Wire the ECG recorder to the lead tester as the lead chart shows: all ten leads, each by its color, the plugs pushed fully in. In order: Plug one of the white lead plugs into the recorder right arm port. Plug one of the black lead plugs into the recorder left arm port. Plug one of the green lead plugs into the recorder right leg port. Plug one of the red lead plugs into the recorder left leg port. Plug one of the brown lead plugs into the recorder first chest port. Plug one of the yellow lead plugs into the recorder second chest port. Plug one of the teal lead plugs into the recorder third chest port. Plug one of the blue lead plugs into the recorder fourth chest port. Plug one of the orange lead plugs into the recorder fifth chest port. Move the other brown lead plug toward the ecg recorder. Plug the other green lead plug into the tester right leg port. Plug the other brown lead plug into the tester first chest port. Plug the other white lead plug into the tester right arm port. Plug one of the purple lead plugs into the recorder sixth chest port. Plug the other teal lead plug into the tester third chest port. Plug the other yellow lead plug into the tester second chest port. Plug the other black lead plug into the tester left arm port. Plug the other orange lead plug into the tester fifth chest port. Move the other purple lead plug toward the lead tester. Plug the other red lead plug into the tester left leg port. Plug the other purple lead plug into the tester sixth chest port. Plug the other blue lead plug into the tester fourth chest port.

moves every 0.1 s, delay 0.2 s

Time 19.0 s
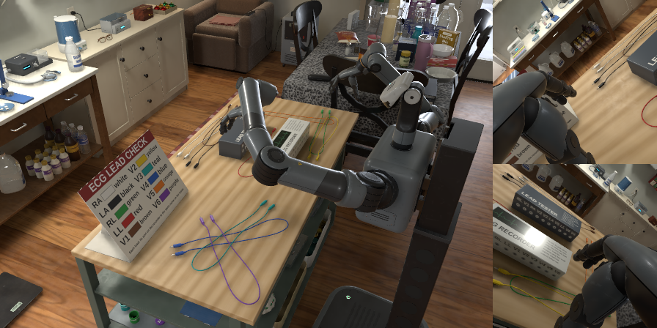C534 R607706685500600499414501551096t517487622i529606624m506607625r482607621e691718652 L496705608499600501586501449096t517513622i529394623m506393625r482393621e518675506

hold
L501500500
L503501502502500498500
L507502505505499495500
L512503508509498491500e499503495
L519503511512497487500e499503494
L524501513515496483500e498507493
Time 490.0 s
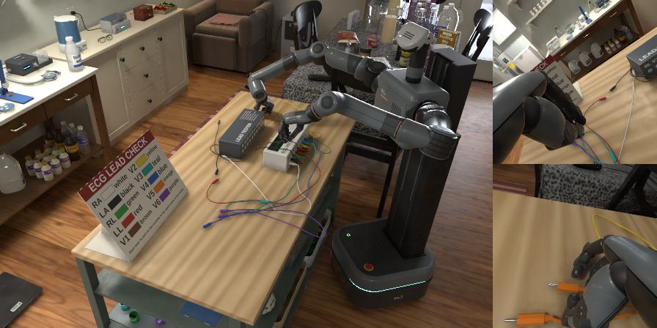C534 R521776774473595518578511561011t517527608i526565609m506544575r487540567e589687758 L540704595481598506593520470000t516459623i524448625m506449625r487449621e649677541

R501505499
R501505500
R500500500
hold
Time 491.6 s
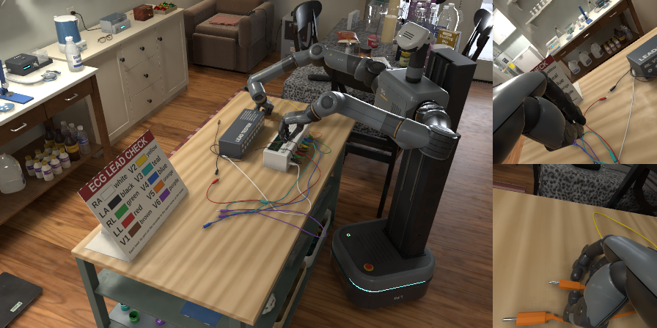C534 R521778774474595519579509561003t517532608i525559609m506544575r487540567e588689757 L539704595481598506593520470000t516459622i524448625m506449625r487449621e649677541

Rt500501500i500500499
R500501500t501505498i500496497m500500499r500500499
Rt501511494i499490493m500500497r500500497
Rt502516492i499485491
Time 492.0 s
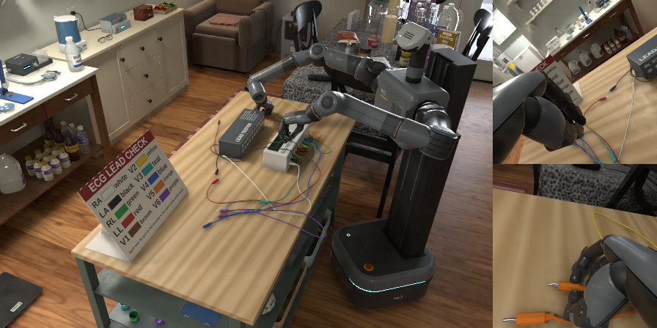C534 R521778774474595519579509561001t517532608i525556609m506544575r487540567e588689757 L540704595481598506593520470000t516459622i524448625m506449625r487449621e649677541

Rt502514493i499487492m500500497r500500497
R500500500m500500497r500500497
Rt503509496i499491495m500500497r500500497
Rt503506498i500494497m500500497r500500497
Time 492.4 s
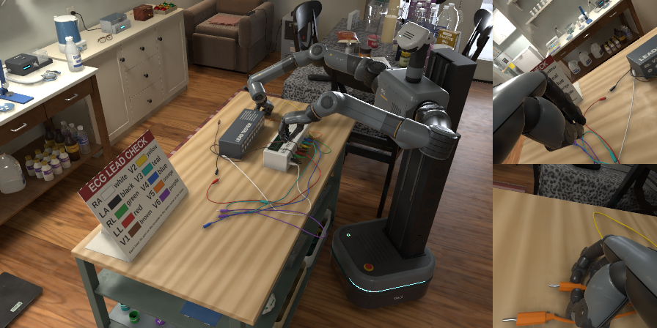C534 R521778774474595519579509561000t516534606i525555608m506544571r487540563e588689757 L540704595481598506593520470000t516459622i524448625m506449625r487449621e649677541

Rm500500497r500500497
Rm500500497 Li500503499
Rm500500497r500501497 Lt501497500
hold
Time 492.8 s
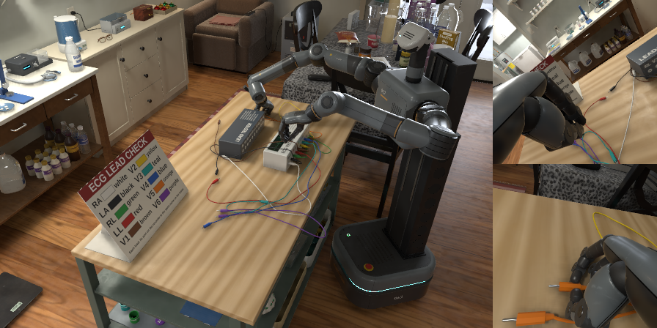C534 R521778774474595519579509561000t516534607i525555608m506544567r487540560e588689757 L540704595481598506593520470000t516459622i524448625m506449625r487449621e649677541

R500499500m500501498
R504488495r500501499
R510475488499500501500 L500500502
R520467476498499502500t502507497i499492496r500501499 L503503513
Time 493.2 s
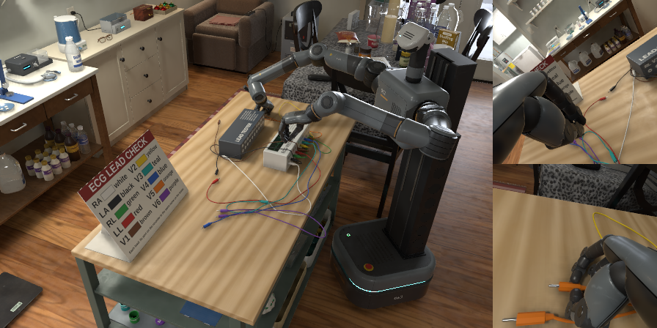C534 R521777774474595519579509561000t517534607i525555608m506544564r487541557e588689757 L539704595481598506593520470000t516458623i524448625m506449625r487449621e649677541

R529466465497498502500t502509496i499491495r500501500 L507507527500502500500t501498499
R534470459496497502500t503511495i499489494 L509513541499507499500
R537474456495497503500t503512494i499488492 L509518551499513498500i500502499
R538478454494497503500t503514493i499487491 L509522557499517497500
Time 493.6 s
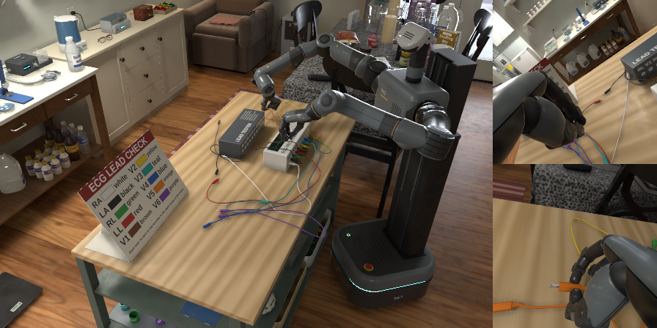C534 R531764761471594515577514562000t517534607i525555609m506545564r486543556e596679763 L541706603481598507593520468000t516459623i524448625m506449625r487449621e647678541

R538479453494497503500t504516492i499486490 L509522558498520496500e470504515
R539481452494497503500 L510522559498522496500
R540482451494496503500 L510522559498523497500
R540484452493496502500e509492503 L510524558497523497500
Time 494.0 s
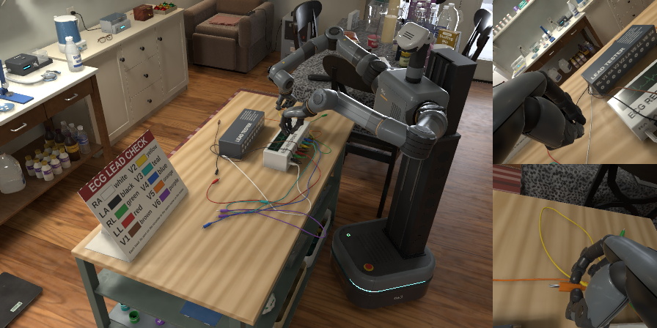C534 R547754741465593505573524564000t516535607i525554609m506545564r486543557e607673770 L545715628489599508581514443000t516458622i524448625m506449625r487449621e636681546

R539486452493496502500 L510525557497523497500
R540488450493496502500 L511526557497523498500
R541491450494496502500 L511528556497522498500
R540497450494497502500 L512531553497520498500e472511538
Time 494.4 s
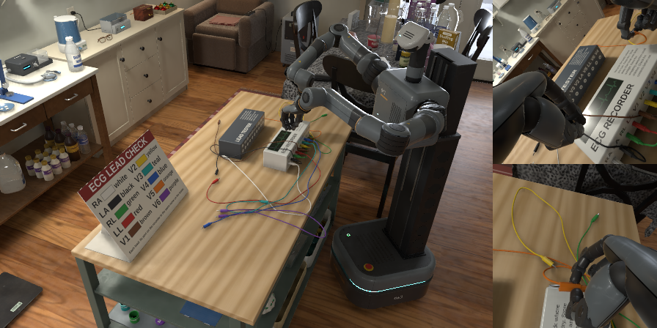C534 R565747720460591495567533566000t516535607i525554609m506545564r486543557e611671772 L550726654496600506557507418000t516458622i524448625m506449625r487449621e620685557

R537505453494497502500e478494480 L512532549497518499500
R529515464495498501500e478495481 L510531539498514500500
R519523477497498500500 L508527527499509500500
R510517488 L504517513500504500500
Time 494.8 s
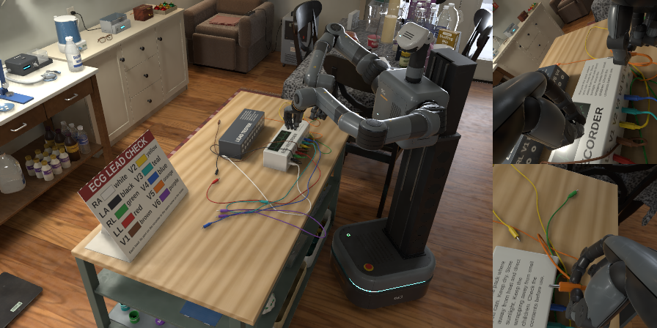C534 R581747699457589486562541566000t516535607i525554609m506545564r486543557e605668767 L555740677500600501531501405000t516458622i524448625m506449625r487449621e608690574

R503507495 L501506504
R501501499t505514493i499487491m500500499
R501499500499500500500t504509496i499490494r500500499 L501499500
Rt503506498i499493496
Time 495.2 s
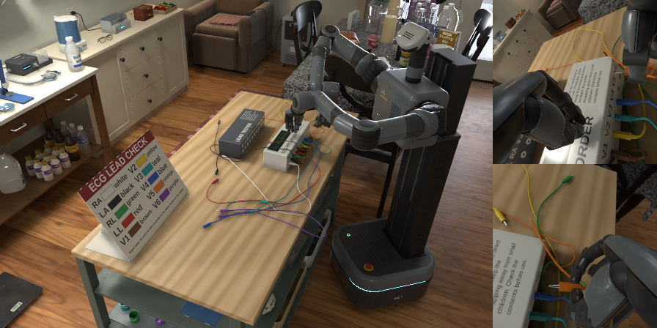C534 R585753695457589484562542567000t516535607i525554609m506545564r486543557e599668761 L556746682500600500525500403000t516458622i524448625m506449625r487449621e605694580

hold
Rt503506497
hold
R500500500
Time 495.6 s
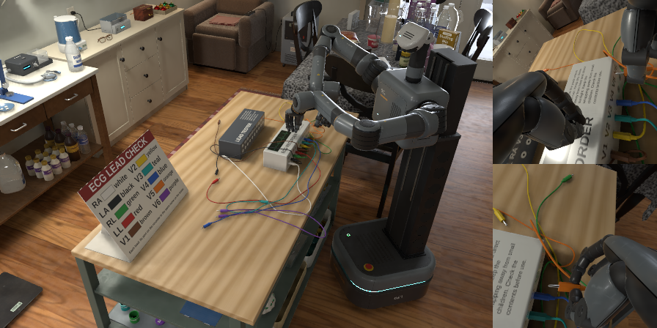C534 R585753695457589483562543566000t517534608i525554609m506545563r486543556e599669762 L556746682500600500525500403000t516458622i524448625m506449625r487449621e605694580

R500501500
R500508501499501499500 L499505506500501500500
R500516503498502497500 L498510511
R499520504498502497500 L499512509499501500500
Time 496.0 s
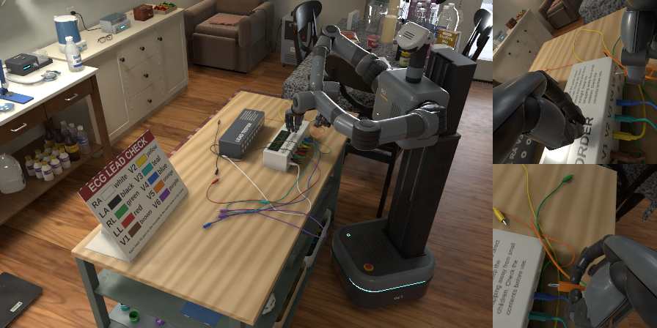C534 R585753695457589483562543566000t517534607i525554609m506545563r486543556e599669762 L556746682500600500525500403000t516458622i524448625m506449625r487449621e605694580

R499520504498501497500 L500512503
R500517503498501497500 L501511500
R500514502498502497500 L501509499
R499514503498502497500 L500507498
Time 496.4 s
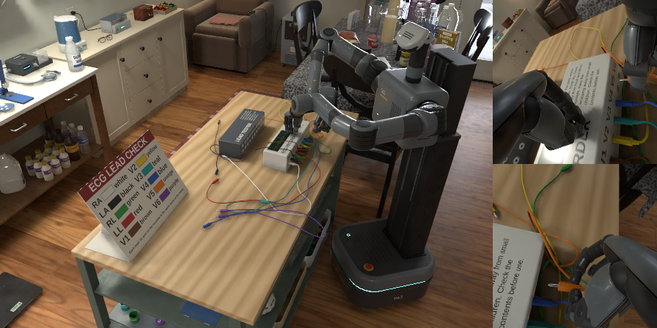C534 R584761696460590482565542563000t517534607i525554609m506545563r486543556e598672762 L556751685500600499524499403000t516458622i524448625m506449625r487449621e603696583

R498515504498502497500 L500509498500500499500
R497512504498502497500
R496509503498502498500t501508497i499492496r500500501 Lt501494498i500504499m500502499
R496506502498501499500 L501509498t503483494i499510496m500505498
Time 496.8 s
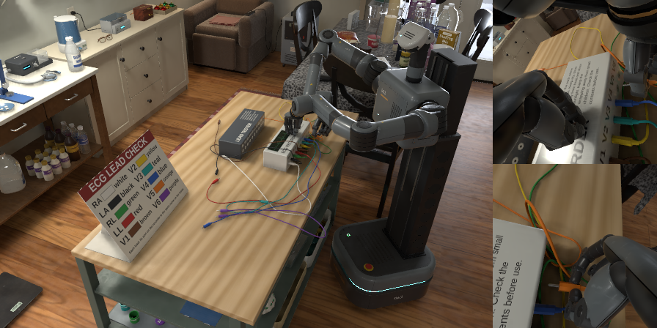C534 R584767697464591480569540560000t517534607i525554609m506545563r486543556e598675763 L556752685500600500524501403000t516459623i524449624m506450624r487449621e603698583

R496504502499500499500 Lt505473488i499516493m500507496
R495502502 Lt505473487i499516492m500508496
R495501501
R495500501
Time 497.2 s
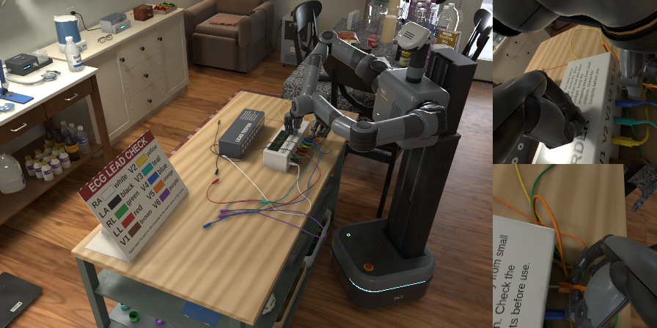C534 R583770699466591479571540558000t516534607i525554609m506545563r486543557e598676764 L556752685500600501524501403000t515456622i524449624m506450624r487449621e603698583

R495500502
Lt505476488
Rt503509496i499491495
Rt503511495i499490494 Lt505478489i499515493m500507496
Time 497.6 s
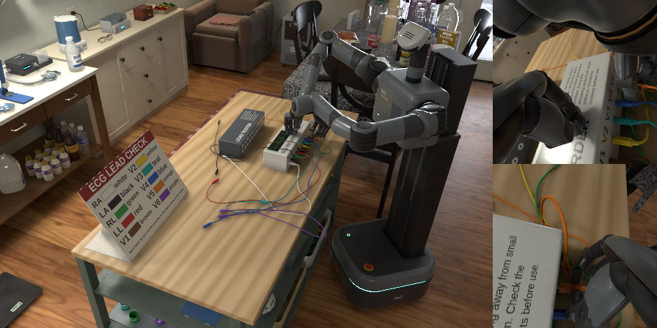C534 R581770699466592479571540558000t515534607i525554609m506545563r486543557e598676765 L556752685500600501524501403000t515455622i524449624m506450624r487449621e603698583

Rt503513495i499488493 Lt503486494i499510496m500504498
Rt504515493i499486491 Lt502494497i500505498m500502499
R501500499t505517492i499484490 Lt501502500i500501500m500499500
R504500497t505517491i499483489 Li500501500
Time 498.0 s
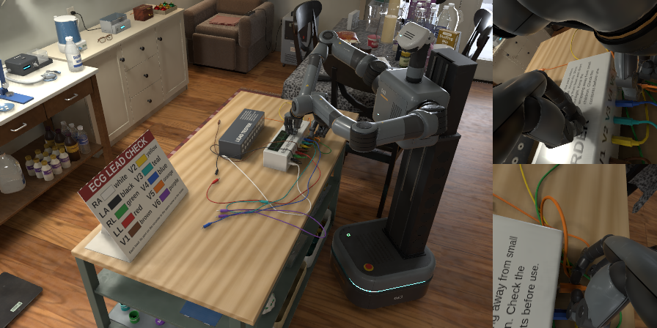C534 R581770699466592479571540558000t515535607i525554609m506545563r486543557e599676765 L556752685500600501524501403000t515456622i524449625m506449624r487449621e604698583

R507499495t504514493i499486491 Lt500501499i500499500
R510497495t503510496i499490494r500500499 Li500499500
R513494494t504509497i499491495e499495497 Lt502490496i500505498m500502499
R516491492t504509496 Lt503479492i499511495m500506498
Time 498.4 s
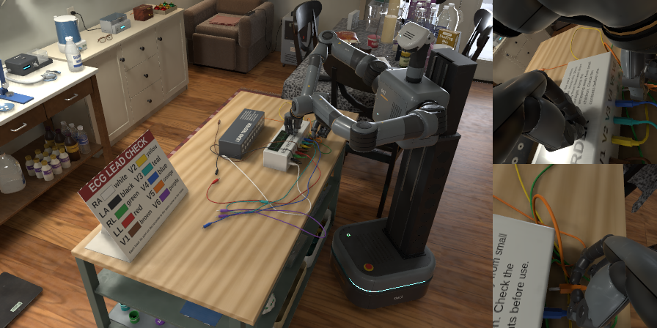C534 R584770698466591479571540558000t514535608i524554610m506545563r486543557e598676764 L556752685500600501524501403000t515459622i524449624m506449624r487449621e604698583

R511494494 Lt504474488i499515493m500507496
R504498498
Rr500500501 Lt505477489m500508496
Li499516493
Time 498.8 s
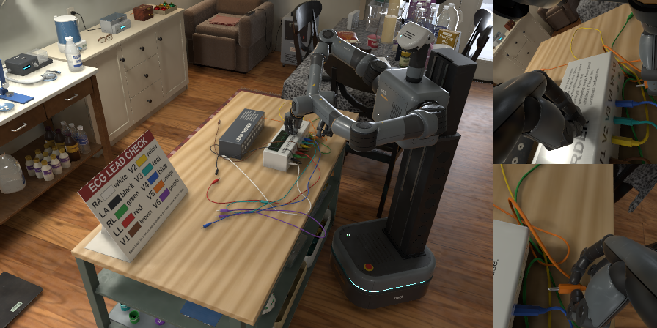C534 R589767696465591479571540558000t515534608i525554610m506545563r486543556e598674763 L556752685500600501524501403000t515455621i524449624m506449624r487449621e603698583

Lt504483493i499512495m500506498
R499500500501501500500 Lt503491496i499507497m500504498
R497502501500502500500 Lt502499499i500502499m500501500
R491505503498504499500 Lt501503500i500499500m500500501
R487507506497505497500 Lm500499501
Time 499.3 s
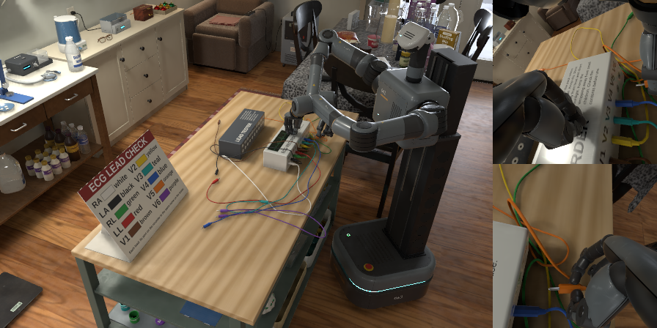C534 R589767696465592479571540558000t515534608i525554610m506545563r486543557e597674763 L556752685500600501524501403000t515455621i524449624m506449624r487449621e603698583

R488505507498506497500 Lt500501500
R490503505498505498500
R492502503 Lm500499501
R493501502
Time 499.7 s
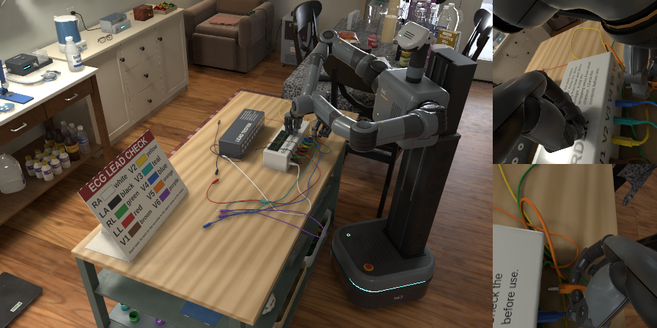C534 R585769698467592479577539551000t515534608i524554610m506545563r486543557e599676765 L556752685500600501524501403000t515459622i524449624m506449624r487449621e604698583

R494501502
R495501502
R495500502
R496500501
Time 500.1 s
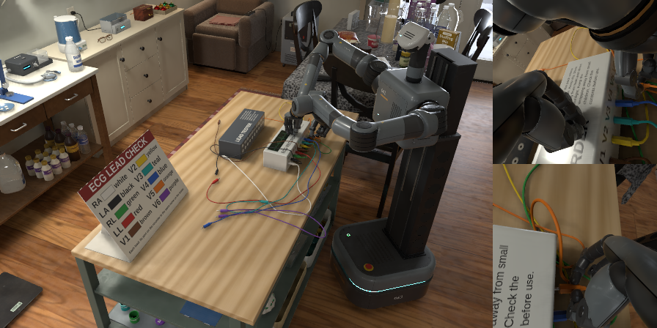C534 R582770699467592479577539550000t515534608i524554610m506545563r486543557e600676766 L556752685500600501524501403000t515459622i524449624m506449624r487449621e604698583

hold
R499500500
hold
Lm500500501
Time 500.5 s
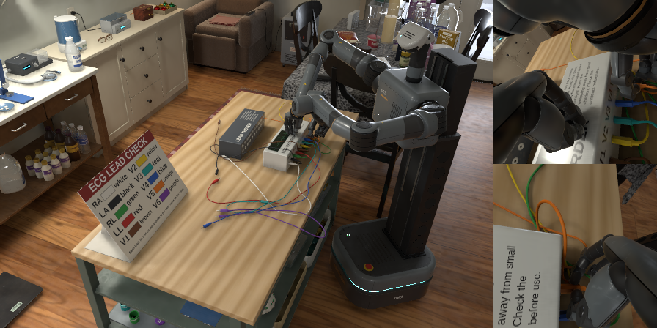C534 R581770699467592479577539549000t515534608i525554610m506545563r486543557e600676766 L556752685500600501524501403000t515459622i524449624m506449624r487449621e604698583

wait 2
R498501500
hold
Lm500501500
hold
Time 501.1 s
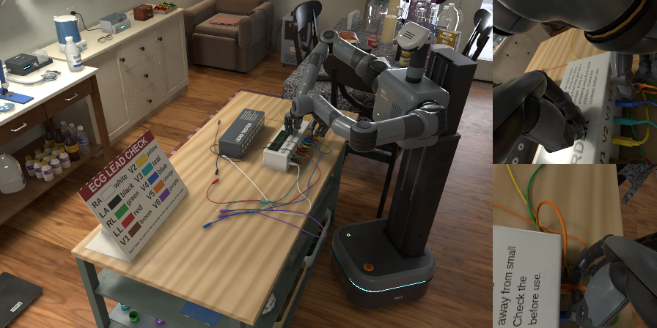C534 R581770700467592479577539550000t515534608i525554610m506545563r486543557e600676766 L556752685499600501524501403000t515459622i524449624m506449624r487449621e604698583

hold
R497501500 L501511497
R495500500 L501513497
R493500500t504512495i499489493 L501514497
R491500501t504513494i499487492 L501515496
R490501503t505515493i499486490 Li500498501
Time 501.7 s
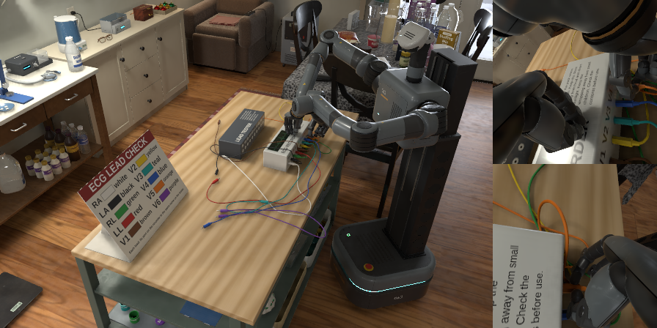C534 R580770700467592479577539550000t515534608i525554610m506545563r486543557e600676766 L556752685499600501524501403000t515459622i524449624m506449624r487449621e604698583

R490501503t505516492i499484489
R488501503500500500500t506517491i499482487
R487501504i499481486
R487501504
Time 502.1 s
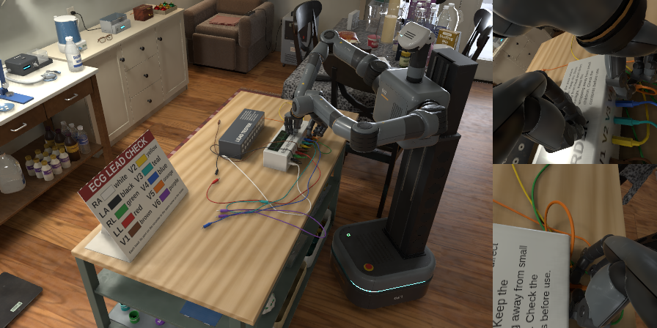C534 R579770700467592479578539550000t513536607i525554610m506545563r486543557e600676766 L556752685499600502524502403000t515459622i524449624m506449624r487449621e604698583

R487501503t508517491
R488500503
hold
R492500501
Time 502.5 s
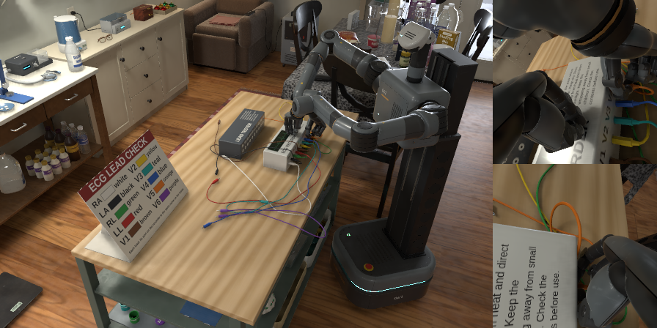C534 R577770701467592479578539549000t512538607i525554610m506545563r486543557e600676766 L556752685499600502524502403000t515459622i524449624m506449624r487449621e604698583

hold
R493500501t508516491i499481487
R496500499t507510494i499487491m500500503r500499502
R500500498t504499498i500501496m500498507r500499505
R501500497t504491501i501510499m500499507r500498509
R501500497t502490502i501511499m500500506r500498507 L501514496
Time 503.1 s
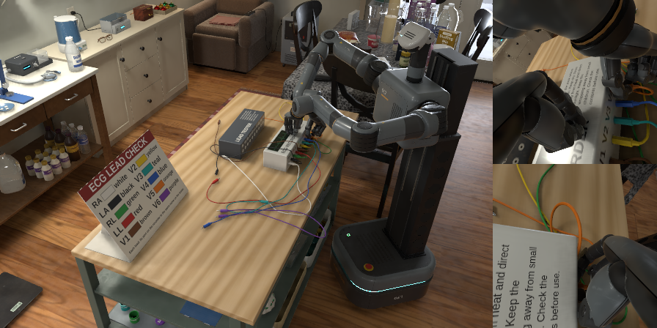C534 R577770701467592479578539549000t512538607i525554610m506545564r486543557e600676766 L556752685499600502524502403000t515459622i524450624m506449624r487449621e604698583

Rt503490501i501510500m500501506r500499505 L501505497499500500500t500500499
R500501499t502496500i500504500 L500495498500500500500
Rm500500503 L500484494
R500497500i500499500 L500474488501498501500t500499500
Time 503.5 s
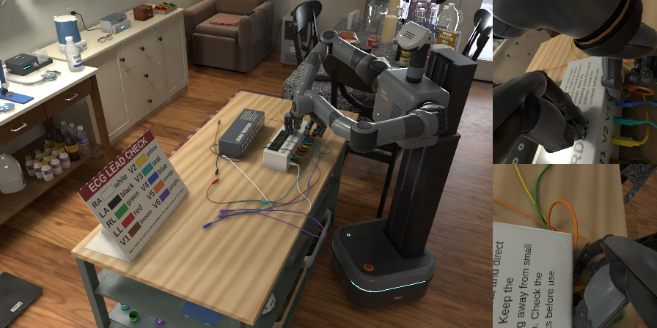C534 R578770700467592479577540550008t515529608i526564609m506544571r487540565e600676766 L556752685499600501524502403000t515460622i524449624m506449624r487449621e604698583

R503485504500499500500 L499466476501493501500i500501500e510480478
R504469506501498499500 L496461466501489500500
R505454506501495499500t501499500 L494461457502485501500i500502499
R504447508502491498500 L492465452503483501500
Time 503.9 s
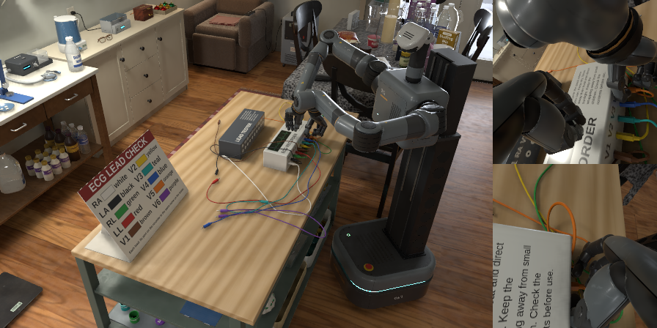C534 R578767701467592478577539550011t517527608i526566609m506544575r487540567e602676767 L555742679498600503529503404000t515460621i524447625m506449625r487449621e606693576

R493454524503488498500 L491469448503482501500i500502499
R482467542504486498500 L490473446503481501500t500498500e531485467
R476480555504485498500t500501500 L488477446502479501500
R474488559504485498500 L488479446502479502500
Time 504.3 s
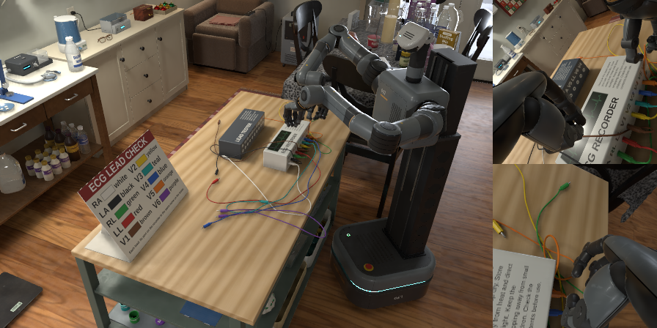C534 R580749704471593477572537558012t518526608i526566609m506544575r487540567e613672773 L553727662496600506548507412000t515460621i524448625m506449625r487449621e617686561

R474492560504484498500 L488480444502479503500
R474494560505483498500 L488481443502480502500t499498500
R474496560506483499500 L488481443502481502500
R474498560506482499500 L488481444502481503500e528491487
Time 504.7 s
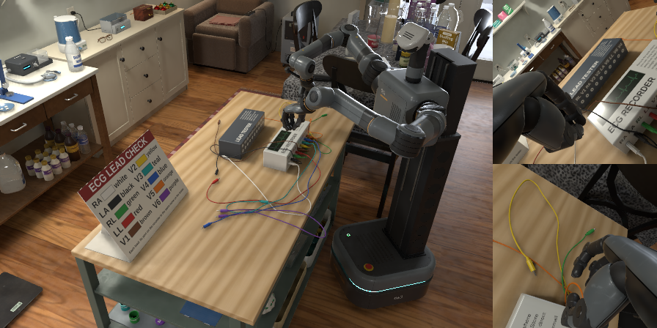C534 R568740730480595475555532577011t518527608i526566609m506544575r487540567e626673780 L547716635489599508575513435000t515459622i524448625m506449625r487449621e631682549

R474499560505482499500 L489482446501483503500i500503499e525491490
R474500560505482500500 L490483449500485502500e521494492
R474500560506481501500 L492487456500489501500e516497494
R474501560506481501500 L494490465500493501500e513497496
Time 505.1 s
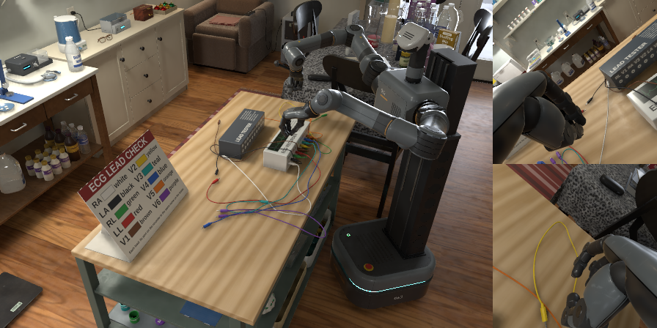C534 R557738756488597477533526591011t518527608i526566609m506544575r487540567e633674781 L542708610483598508589518459000t515459622i524448625m506449625r487449621e644678543

R475502560506482501500 L497495481500496501500
R475502560505482501500 L499498494
R474503560505481502500
R474504560505481502500
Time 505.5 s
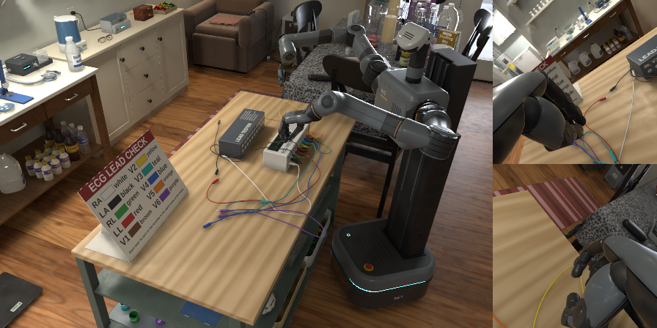C534 R546739781494598481507519598011t518527608i526566609m506544575r487540567e634675782 L540703595481598506593520470000t515459622i524449625m506449625r487449621e649677541

R475505559505482502500
R475507558505483503500
R476511556504484503500
R478515552503485503500e472505492
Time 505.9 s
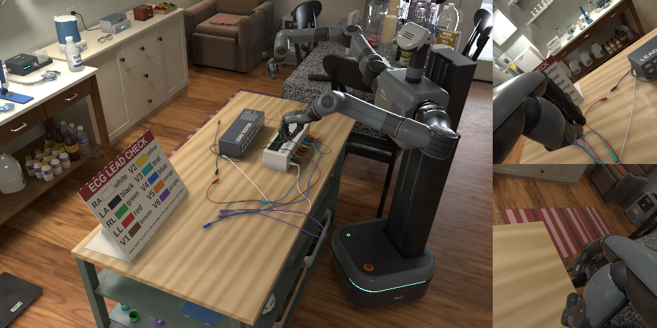C534 R535740807497599485479514597011t518527608i526566609m506544575r487540567e630675781 L540703595480598506593520470000t515459622i524449625m506449625r487449621e649677541

R483524542504487503500
R487530530504488504500
R495538516503490503500 L501501499
R499537506503492502500
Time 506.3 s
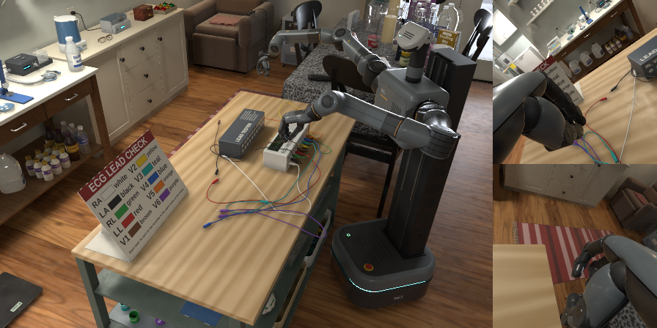C534 R526745827497599488460510591011t518527608i526566609m506544575r487540567e618678778 L539703595480598506593520470000t515459622i524449625m506449625r487449621e649677541

R501524502502496502500
hold
R500501500
hold
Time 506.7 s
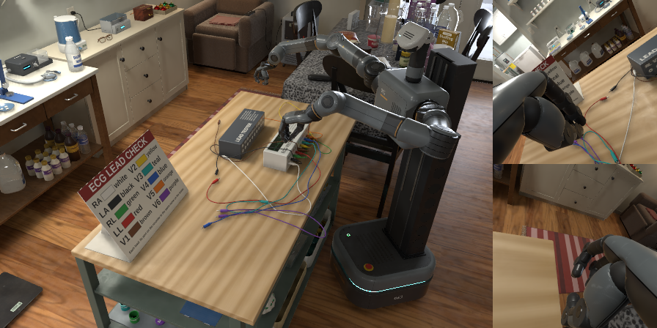C534 R524760833495599491447505585011t518527608i526566609m506544575r487540567e614683777 L540703595481598506593520470000t515459622i524449625m506449625r487449621e650677541

R500500500 B500500501
B500500509
B500500523
R499500498 B500500541
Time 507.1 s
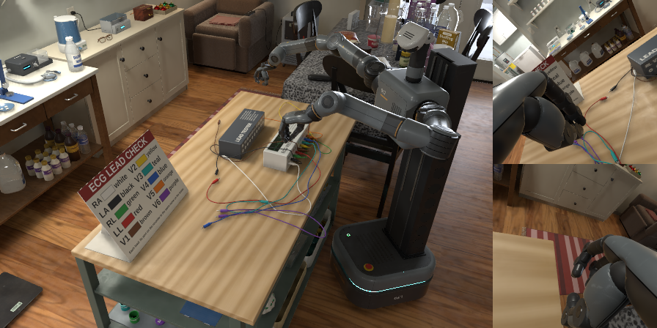C534 R524761832494599491448504585011t518527608i526566609m506544575r487540567e614684778 L540703595481598506593520470000t515459622i524449625m506449625r487449621e650677541

L501500497 B500500556
R499499497 B500500565
R499499498 L501500498 B500500569
R500499499500499500500 B500500569
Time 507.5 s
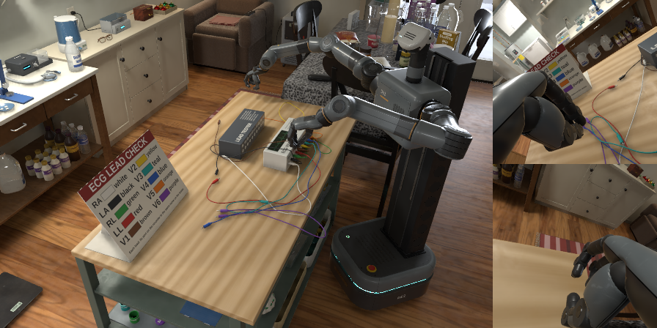C534 R507761815495599491439504579011t518527608i526566609m506544575r487540567e603684770 L548703581480598504596520480000t515459622i524449625m506449625r487449621e663677538

B500500565
B500500558
R500500501 L500500500 B500500546
R500500502 B500500530
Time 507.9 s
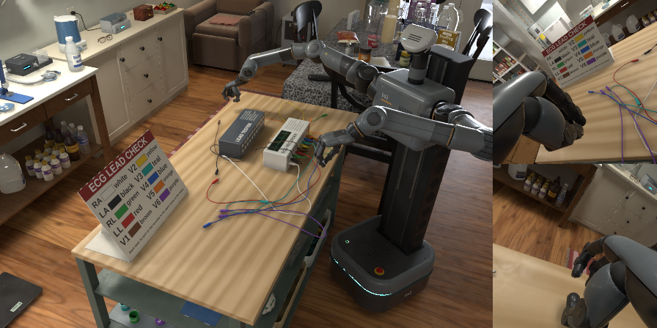C534 R480761775497599490423504564011t518527608i526566609m506544575r487540567e583684752 L568703555480598500598520500000t515459622i524449625m506449625r487449621e690677537

R501501503500501500500 L499500501 B500500513
R501501504 L498499503
hold
hold
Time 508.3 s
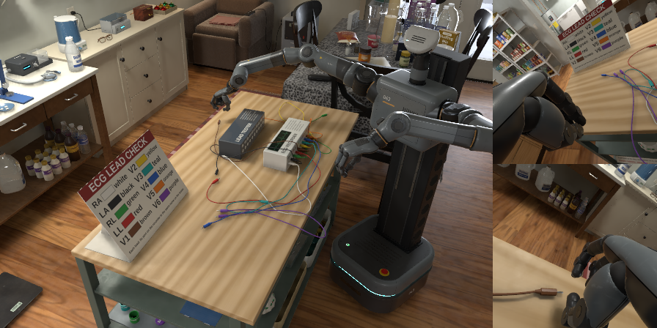C534 R470760754498599490418504556011t518527608i526566609m506544575r487540567e575684741 L580703543480598498597520510000t515459622i524449625m506449625r487449621e703677539

hold
hold
hold
hold
